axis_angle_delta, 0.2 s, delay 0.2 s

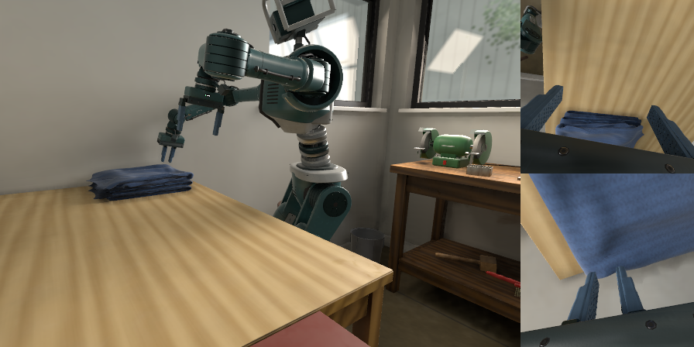R 548 -374 898, 28 -17 -95, 88 44 18, 24. L 373 108 1060, 19 -6 -98, 88 45 14, 110. Base. Camera 324 1071 1101, -15 -97 -19, -99 15 1

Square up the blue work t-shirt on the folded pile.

right position: 0.0 0.1 1.1
left position: 0.0 0.0 0.0
base: 0.0 0.0 0.0
